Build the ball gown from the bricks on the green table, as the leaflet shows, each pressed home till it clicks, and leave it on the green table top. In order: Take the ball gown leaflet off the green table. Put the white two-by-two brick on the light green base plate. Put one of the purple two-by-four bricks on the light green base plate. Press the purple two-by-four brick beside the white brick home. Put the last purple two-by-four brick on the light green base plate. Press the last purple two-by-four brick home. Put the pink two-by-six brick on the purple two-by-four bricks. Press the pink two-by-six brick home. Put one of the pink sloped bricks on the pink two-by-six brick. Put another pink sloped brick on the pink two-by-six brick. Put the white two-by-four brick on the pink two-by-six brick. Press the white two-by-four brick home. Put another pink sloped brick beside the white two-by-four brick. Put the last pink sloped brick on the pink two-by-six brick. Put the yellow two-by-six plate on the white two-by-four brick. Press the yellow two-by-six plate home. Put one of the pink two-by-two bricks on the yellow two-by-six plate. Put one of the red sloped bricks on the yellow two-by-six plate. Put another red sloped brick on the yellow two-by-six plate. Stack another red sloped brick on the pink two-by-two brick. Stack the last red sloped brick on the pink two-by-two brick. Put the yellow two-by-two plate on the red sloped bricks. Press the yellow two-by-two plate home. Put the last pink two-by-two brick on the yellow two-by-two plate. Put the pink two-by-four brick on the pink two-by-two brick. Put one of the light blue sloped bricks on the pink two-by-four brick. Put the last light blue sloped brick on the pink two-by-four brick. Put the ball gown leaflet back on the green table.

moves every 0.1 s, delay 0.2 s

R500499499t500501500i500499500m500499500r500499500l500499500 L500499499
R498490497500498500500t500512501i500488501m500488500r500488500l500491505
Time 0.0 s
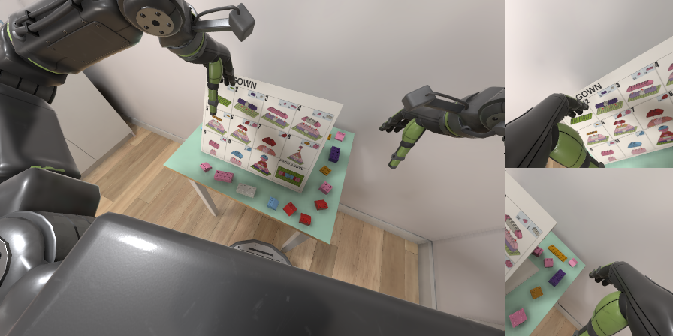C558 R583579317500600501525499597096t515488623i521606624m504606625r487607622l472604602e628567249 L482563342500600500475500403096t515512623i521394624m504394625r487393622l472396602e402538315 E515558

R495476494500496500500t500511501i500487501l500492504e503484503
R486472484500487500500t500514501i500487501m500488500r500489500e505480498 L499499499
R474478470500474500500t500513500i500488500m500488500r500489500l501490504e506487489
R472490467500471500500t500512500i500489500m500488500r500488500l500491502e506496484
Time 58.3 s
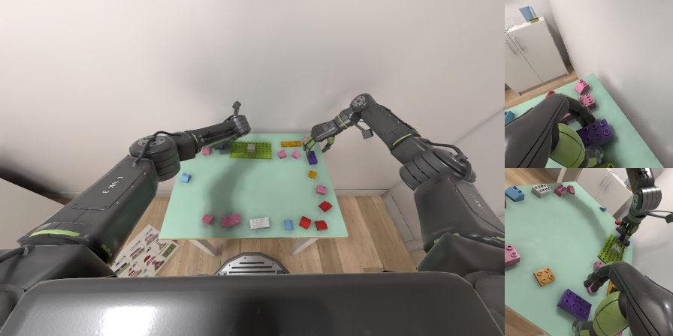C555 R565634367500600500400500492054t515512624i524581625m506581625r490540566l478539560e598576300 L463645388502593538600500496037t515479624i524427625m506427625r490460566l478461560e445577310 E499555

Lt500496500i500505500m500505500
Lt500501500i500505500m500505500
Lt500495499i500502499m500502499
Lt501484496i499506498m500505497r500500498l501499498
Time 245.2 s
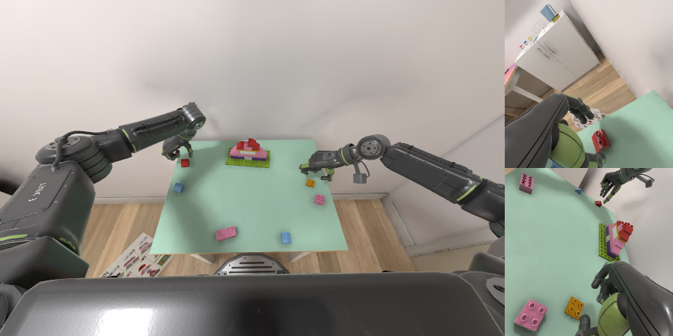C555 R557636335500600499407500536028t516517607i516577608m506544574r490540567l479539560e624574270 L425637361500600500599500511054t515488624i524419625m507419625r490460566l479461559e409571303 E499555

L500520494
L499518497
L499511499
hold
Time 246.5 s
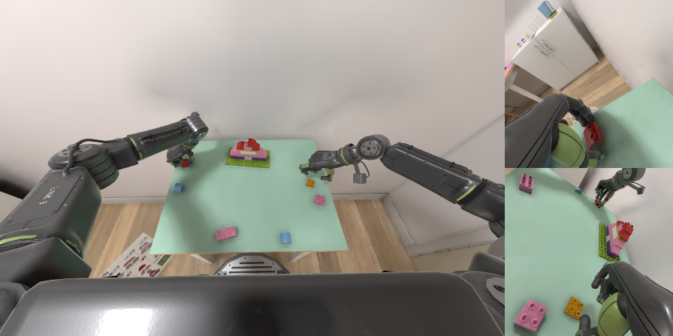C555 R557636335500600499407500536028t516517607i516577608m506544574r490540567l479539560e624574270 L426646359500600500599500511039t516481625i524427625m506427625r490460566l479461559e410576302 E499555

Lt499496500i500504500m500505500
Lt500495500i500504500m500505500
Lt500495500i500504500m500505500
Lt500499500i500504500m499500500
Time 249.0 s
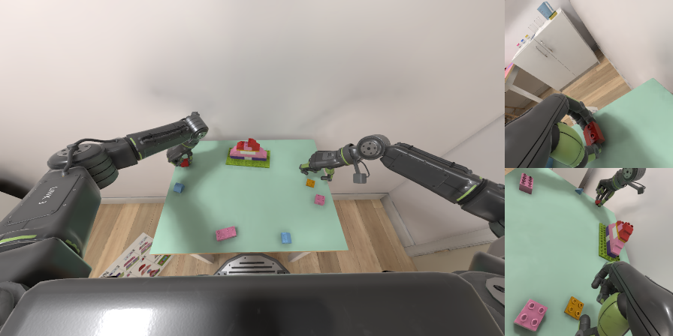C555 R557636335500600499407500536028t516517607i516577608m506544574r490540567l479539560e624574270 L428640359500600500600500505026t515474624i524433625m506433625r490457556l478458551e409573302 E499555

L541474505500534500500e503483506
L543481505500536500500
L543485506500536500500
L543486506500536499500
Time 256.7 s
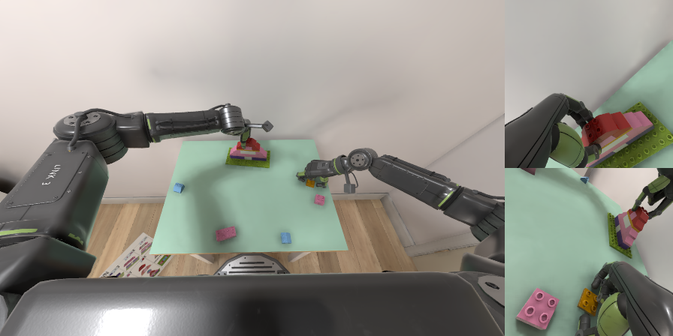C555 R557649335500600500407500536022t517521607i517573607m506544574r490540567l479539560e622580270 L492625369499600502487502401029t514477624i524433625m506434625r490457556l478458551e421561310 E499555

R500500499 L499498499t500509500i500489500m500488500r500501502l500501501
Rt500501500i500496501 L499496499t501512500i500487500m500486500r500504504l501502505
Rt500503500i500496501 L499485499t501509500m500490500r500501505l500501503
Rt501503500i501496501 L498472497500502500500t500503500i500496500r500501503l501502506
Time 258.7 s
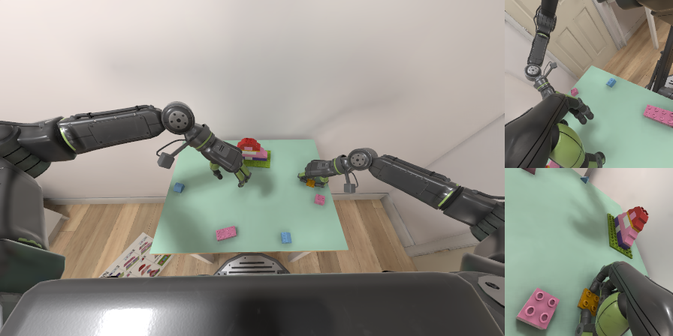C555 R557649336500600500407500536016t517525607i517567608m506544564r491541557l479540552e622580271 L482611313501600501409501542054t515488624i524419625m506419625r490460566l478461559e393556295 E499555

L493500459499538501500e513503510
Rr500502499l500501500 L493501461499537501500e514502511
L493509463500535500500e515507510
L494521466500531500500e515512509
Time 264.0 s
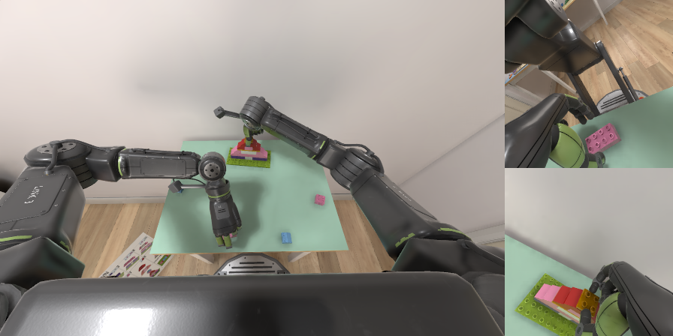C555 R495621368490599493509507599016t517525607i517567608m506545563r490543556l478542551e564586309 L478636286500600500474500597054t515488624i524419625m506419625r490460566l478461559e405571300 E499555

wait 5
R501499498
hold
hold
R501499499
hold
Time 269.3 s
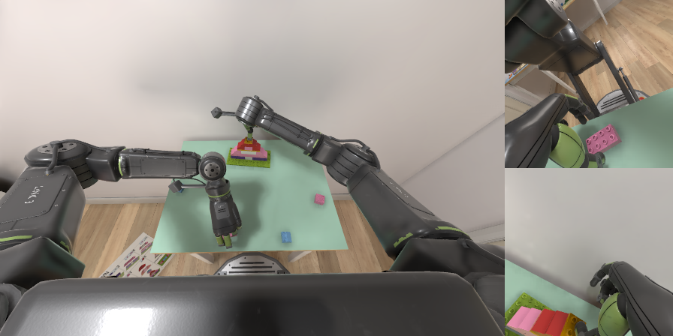C555 R497617378500600509508491599040t515510617i515586618m506543574r490540566l479539559e561583311 L478636286500600500474500597054t515488624i524419625m506419625r490460566l478461559e405571301 E499555

Rt501500500
Rt500501500
Rt499501500
R501502499501501500500
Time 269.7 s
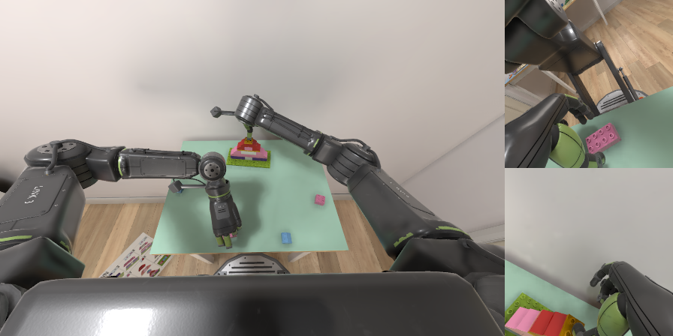C555 R497617378501599511508489599042t516508617i515586618m506543574r490540566l479539559e561583311 L478636286500600500474500597054t515488624i524419625m506419625r490460566l478461559e405571300 E499555

Rt499500500
R502501499
hold
R502501499t499499500
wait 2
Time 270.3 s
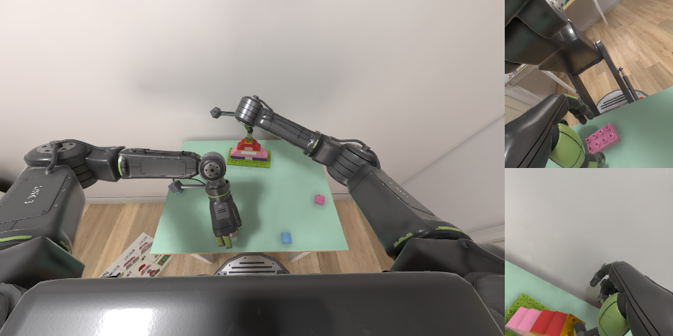C555 R497617377501599511509489599041t515509617i515586618m506543574r490540566l479539559e561583310 L478636286500600500474500597054t515488624i524419625m506419625r490460566l478461559e405571300 E499555

R509493492500495500500t499503495i500495494
R519486483500490500500t500503500i500497500m500500499
R532488472499483500500t500506500i500494500m500500497r500500498l500500498
R542498461497476500500t501508499i501493499r500500497l501500497
R546505457497473500500t500500498i500501499m500500501r500500501l500500501e571500470
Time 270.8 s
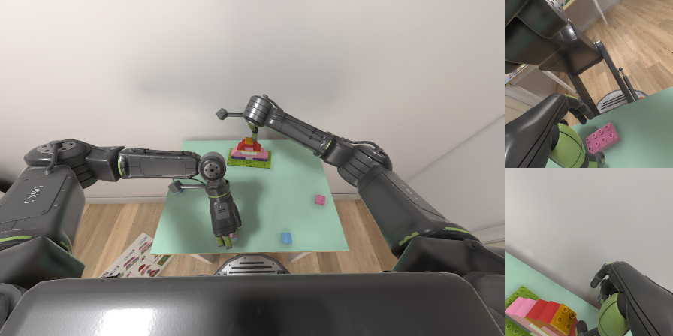C555 R504613370500599511494489599036t515512616i515582617m506543573r490540565l479539559e574584308 L478636286500600500474500597054t515488624i524419625m506419625r490460566l478461559e405571300 E499555

R546508457497473500500t500500499i500501500m500500501r500500501l500500501e569494464
R545510457497473499500t500502499i500498499m500500498r500501498l500501498
R545511458497473499500r500500497l501500497
R545511458497473499500m500500497r500500497l501501497
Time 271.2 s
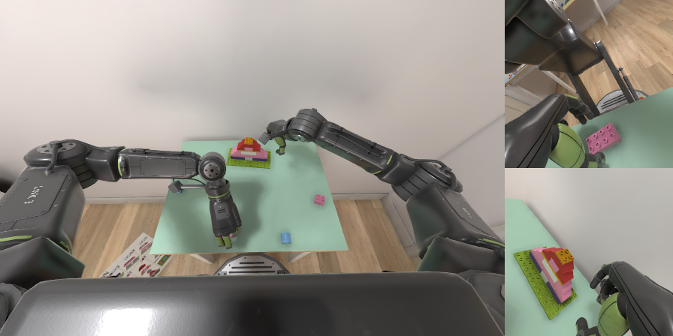C555 R524617352498600507455493589031t515515614i516579616m506543573r490541564l478540558e603583293 L478636286500600500474500597054t515488624i524419625m506419625r490460566l478461559e404571300 E499555

R545511458497473499500t500502499m500500497r500500497l501501498
R545513457497473499500t499495499i499506500m500500504r500500504l500499503
R545514457497473499500t500498499i500502499m500500503r500500503l500499503
R542517460498474499500t500501499i500498499m500501500r499500500l500499500
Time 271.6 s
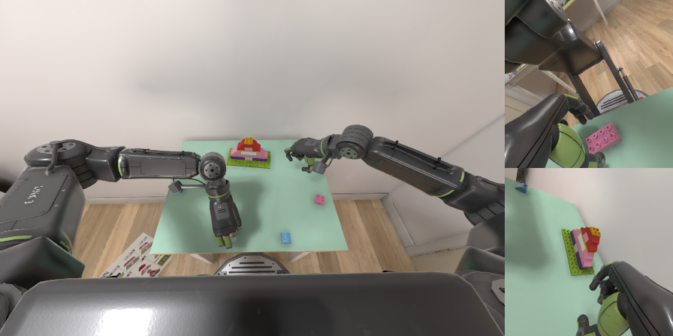C555 R544623333499600503423497564027t515518613i516577614m506543570r490541562l479540556e624573272 L478636286500600500474500597054t515488624i524419625m506419625r490460566l478461559e404571300 E499555

R540520462499476499500t500497499i500502498m500500502r500500502l500500502
R530521472499483499500r500500502
R518520483499489499500t500496499m500500503r500500502l500500502
R507513492r500500501
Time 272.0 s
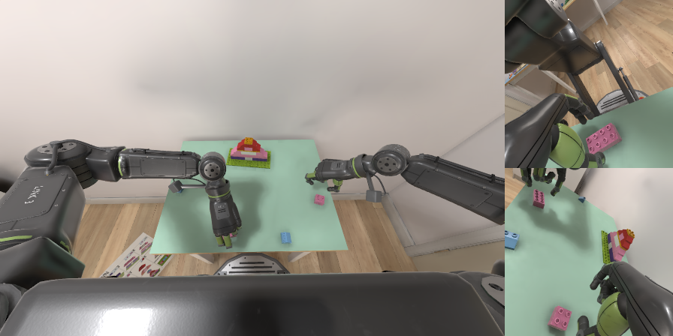C555 R560631318500600501406499535032t515514612i515579612m506543573r490540565l479539559e631564257 L478636286500600500474500597054t515488624i524419625m506419625r490460566l478461559e404571300 E499555

hold
hold
hold
hold
hold
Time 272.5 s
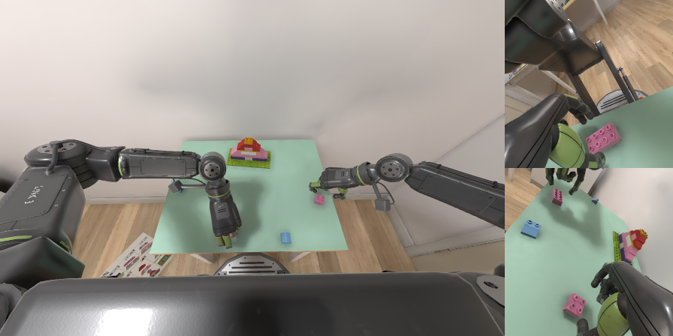C555 R562635317500600501405500531035t515513611i515581612m506544574r490540566l479539559e631565256 L478636286500600500474500597054t515488624i524419625m506419625r490460566l478461559e404571300 E499555

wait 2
Rt500499501i500501501m500500501
Rt501495506i501507507m499501510
Rt502488511i502516512m499513533
Rt500481511i504521510m499543547
Rt498481506i505517504m501557539
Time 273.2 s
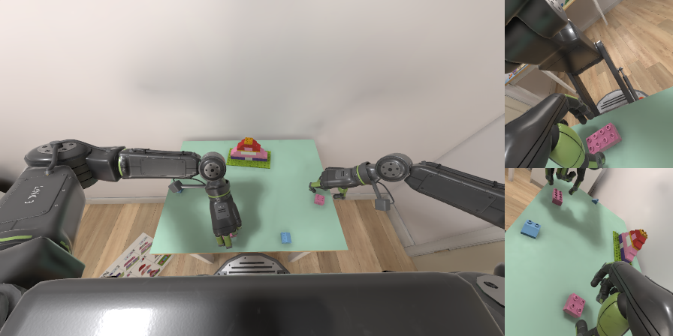C555 R562635317500600501405500531045t516507617i516590620m505544587r490540566l479539559e631565256 L478636286500600500474500597054t515488624i524419625m506419625r490460566l478461559e404571300 E499555

Rt501488502i504506501m501550518
Rt500496500i505501500m501522502
Rt500498500i503500500m501510499
hold
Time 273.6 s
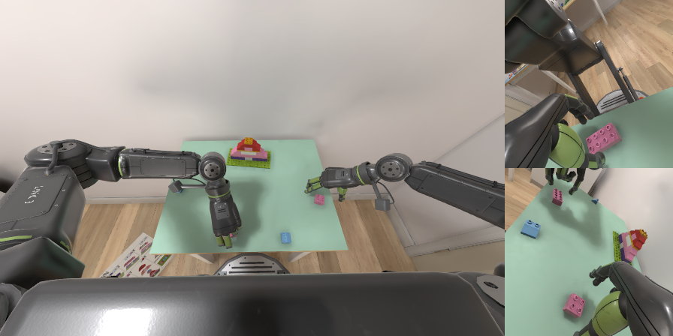C555 R562635317500600501405500531096t516489623i522605624m506602626r490540566l479539559e631565256 L478636286500600500474500597054t515488624i524419625m506419625r490460566l478461559e404571300 E499555

Rt499512501i501489500m500489500
R498499499m500488500
R498500499t500514501i500490500m500488500
Ri500490500m500488500
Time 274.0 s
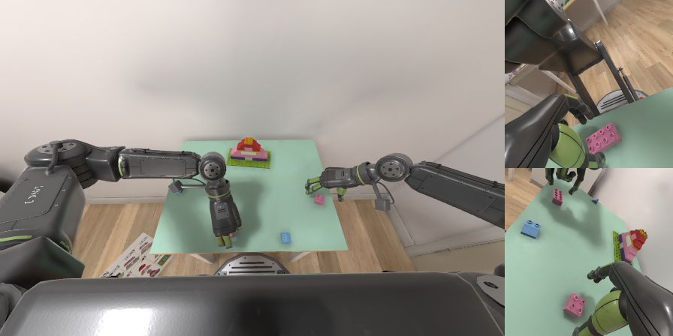C555 R562635317500600501405500531084t515496624i524594626m506596625r490540566l479539559e631565256 L478636286500600500474500597054t515488624i524419625m506419625r490460566l478461559e404571300 E499555

R499500499t500505500i500489500m500488500
R499500499t500511499i500496501m500500501
R499500499t500513497i500518499m500518500r500500499
R499500499500499500500t500498499i500512501m500501500r499500500
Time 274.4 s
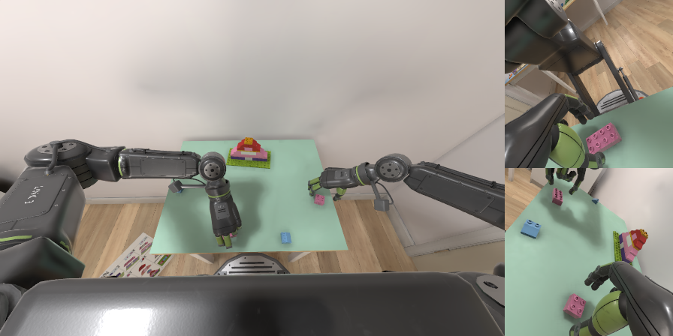C555 R562635316500600501405500531062t515507625i524584626m506584626r490540566l479539559e631565257 L478636286500600500474500597054t515488624i524419625m506419625r490460566l478461559e404571300 E499555

R499500499t500501500i500494499m500494499
R499500499i500490499m500490499r500500501
R499500499t500502500i500493499m500495500
R499501499t500500499i500504500m500499500
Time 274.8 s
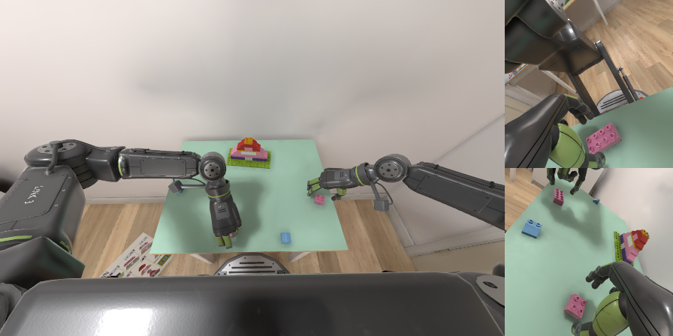C555 R562636316500600500405500530060t515511625i524587626m506586626r490540566l479539559e631565257 L478636286500600500474500597054t515488624i524419625m506419625r490460566l478461559e404571300 E499555

Rt500504499i500501500m500496499r500500499
R498500499t500501500i500496500m500497500r500500499
Rt500499501i500498500m500499500
R499500499499500500500t500503500m500497500
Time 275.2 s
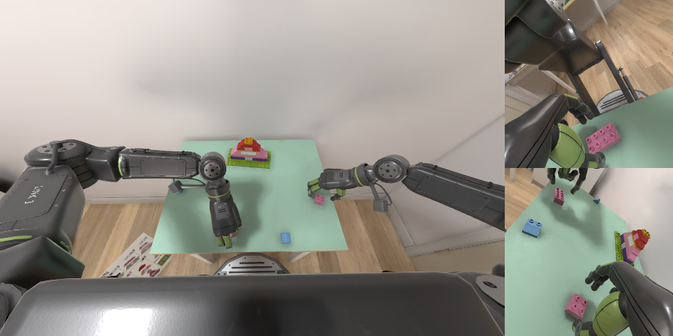C555 R562637316500600501405500530056t515514624i524588626m506583625r490540566l479539559e631566257 L478636286500600500474500597054t515488624i524419625m506419625r490460566l478461559e404571300 E499555

R499503499t500499500i500496500m500499500r500500501
R499507499i500497500
R500512499i500497499
R500515499i500498500
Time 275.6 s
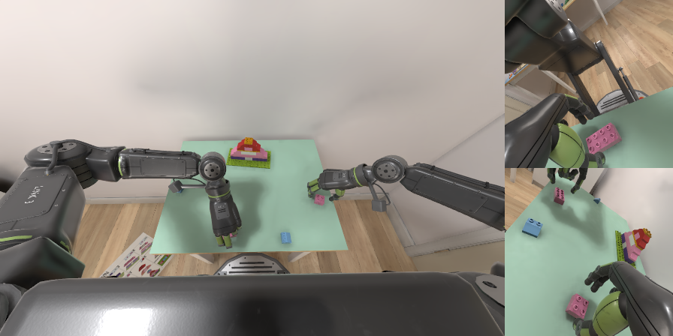C555 R561639316500600499405500530054t515513624i524584626m506581625r490540566l479539559e631567257 L478636286500600500474500597054t515488624i524419625m506419625r490460566l478461559e404571300 E499555

R499512499i500498500
R499505499
hold
hold
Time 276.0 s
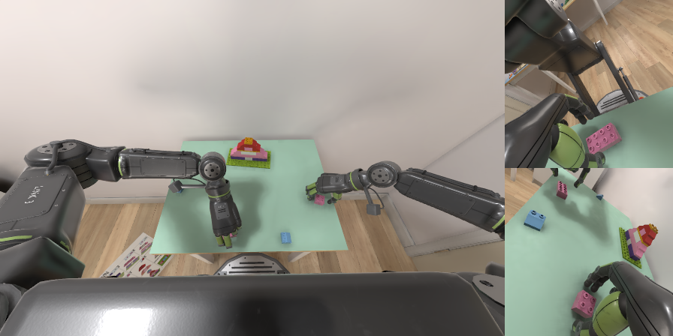C555 R561644316500600499405500530054t515512624i524582626m506581625r490540566l479539559e630569258 L478636286500600500474500597054t515488624i524419625m506419625r490460566l478461559e404571300 E499555

Rt500505500i500495500m500495500
hold
Ri500495500m500495500
Rt500504500i500494500m500495500
Rt500504500i500494500m500495500
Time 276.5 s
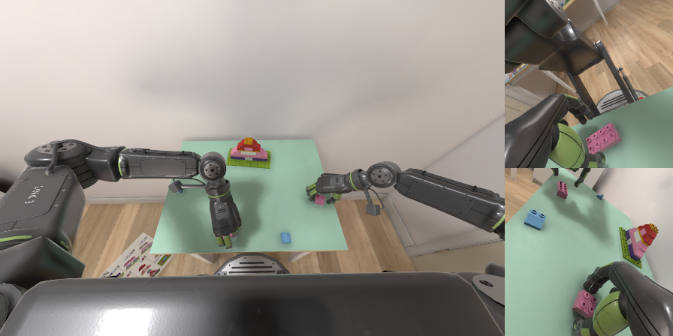C555 R561644316500600500405500530045t515517624i524577626m506576625r490540566l479539559e630569258 L478636286500600500474500597054t515488624i524419625m506419625r490460566l478461559e404571300 E499555

Rt500504500i500494500m500495500
Rt500504500i500494500m500495500
Rt500504500i500494500m500495500
Rt500504500i500494500m500495500
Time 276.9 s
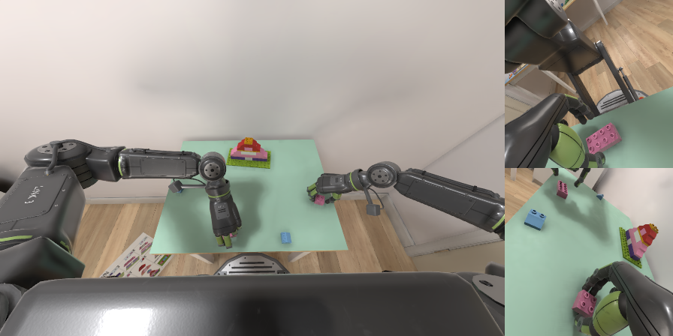C555 R562644316500600500405500530034t515521624i524570626m506570625r490540566l479539559e630569258 L478636286500600500474500597054t515488624i524419625m506419625r490460566l478461559e404571300 E499555

Rt500504500i500494500m500495500
Rt500501500i500498500m500499500
Rt501510498i499495498m500496498r500500498
Rt502521495i498491497m500492497r500500497l500500497
Rt502528491i498487495m499489495l501500497
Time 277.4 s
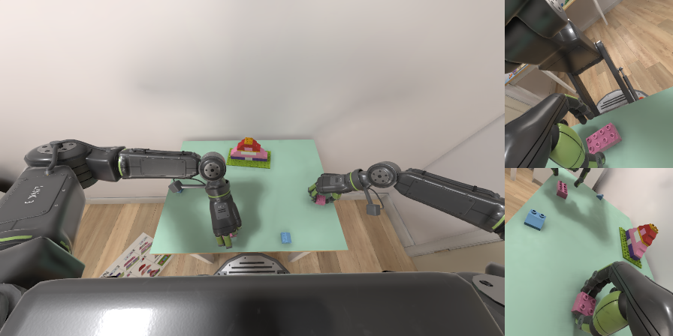C555 R561644316500600500405500530029t515522625i524565626m506567626r490540566l479539559e630569258 L478636286500600500474500597054t515488624i524419625m506419625r490460566l478461559e404571300 E499555

Rt502526492r500500497
Rt502526492i498485496m499488496r500500497l501501498
Rl501501498
Rr500500497l500500498
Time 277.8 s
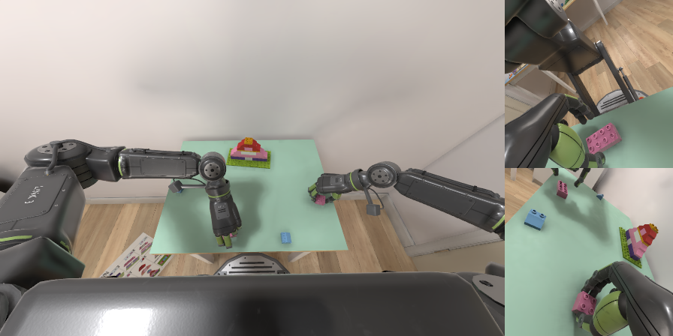C555 R562644316500600500405500530026t515524624i523565625m506566625r490540562l479539556e630569258 L478636286500600500474500597054t515488624i524419625m506419625r490460566l478461559e404571300 E499555

Rm500488495r500500497l500500498
hold
Rr500501497l500501498
hold
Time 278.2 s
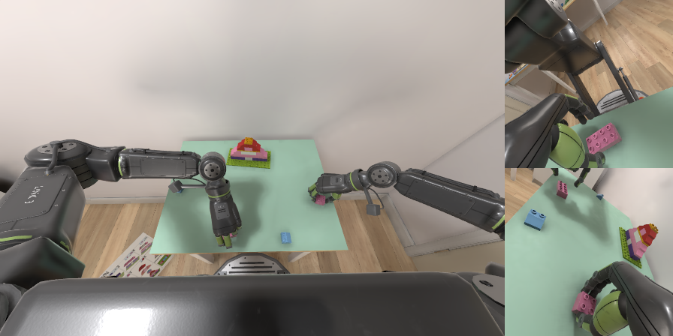C555 R561644316500600500405500530026t515524624i523565626m506566625r490540559l479540554e630569258 L478636286500600500474500597054t515488624i524419625m506419625r490460566l478461559e404571300 E499555

hold
Rr499501499l500501499
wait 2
R496485502500502500500r500501499
R490470506500505500500
R478461516501512500500
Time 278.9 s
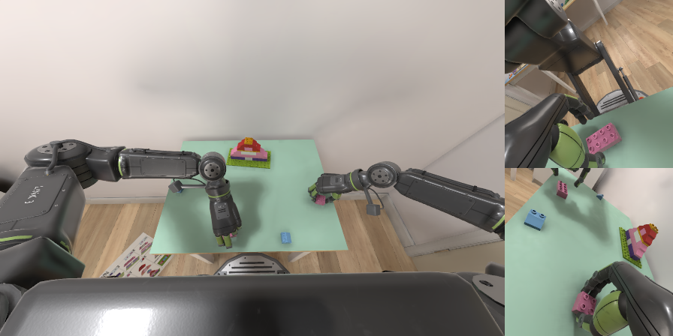C555 R561642317500600499405500531026t515524624i523565626m506565625r490542557l478542551e630568258 L478636286500600500474500597054t515488624i524419625m506419625r490460566l478461559e404571300 E499555

R466461525500519500500
R457465532500524500500e485511536
R453471535500527500500e477517544
R451476536500528500500
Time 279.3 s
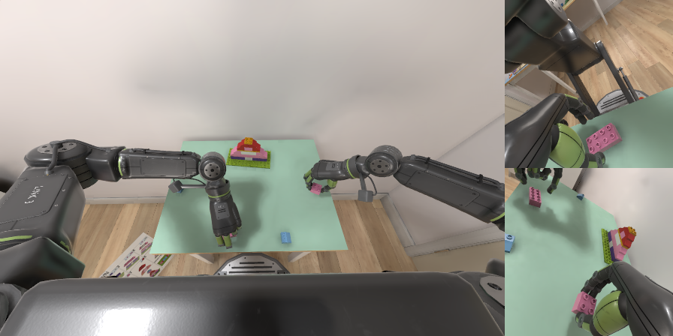C555 R550627325500600500413500550026t515524624i523565626m506565625r490542556l478542551e626570268 L478636286500600500474500597054t515488624i524419625m506419625r490460566l478461559e404571300 E499555

R451480536500529501500
R450481537501529501500
R450481538501529500500
R450483537501529500500
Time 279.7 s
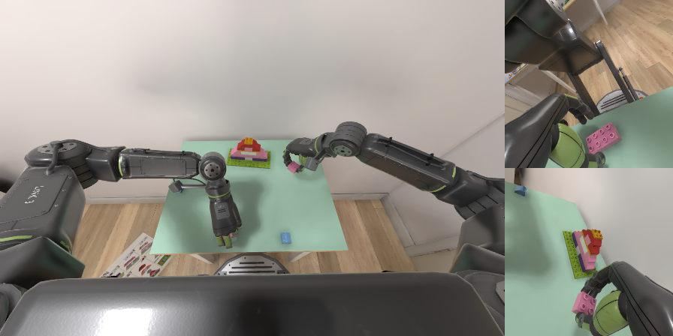C555 R530618341499600499442500581026t515524624i523565626m506565625r490542556l478542551e609579289 L478637286500600500474500597054t515488624i524419625m506419625r490460566l478461559e404571300 E499555

R450484537501530500500
R451488536501530500500e428496536
R453492534501528500500e429491528
R464501526501521500500
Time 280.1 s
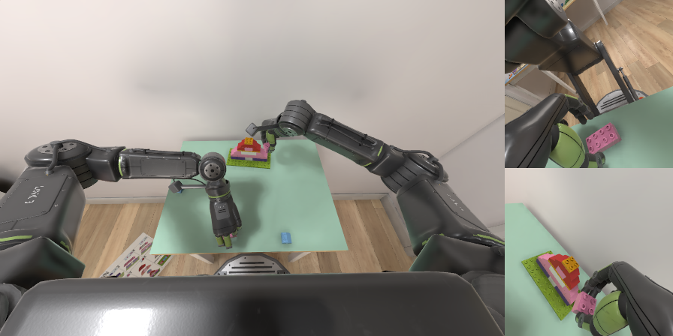C555 R508610358498600501482499598026t515524624i523565626m506565625r490542556l478542551e579581308 L478637286500600500474500597054t515488624i524419625m506419625r490460566l478461559e405571300 E499555

R478510516501513500500
R491509508501507500500
R499503501
R501500499
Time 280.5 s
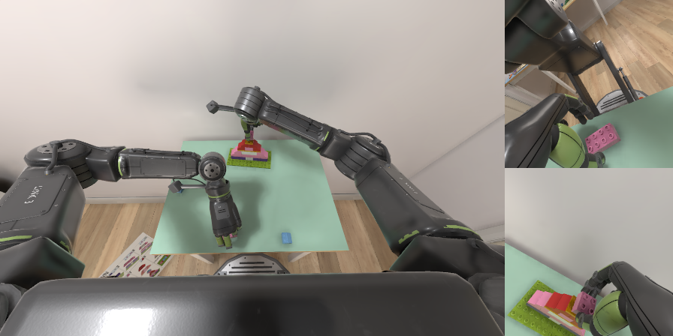C555 R494611368498600502510499599026t515524624i523565626m506565625r490542556l478542551e562579312 L478636286500600500474500597054t515488624i524419625m506419625r490460566l478461559e405571300 E499555

hold
R501500499
R502502498499500501500
R503503497499501502500
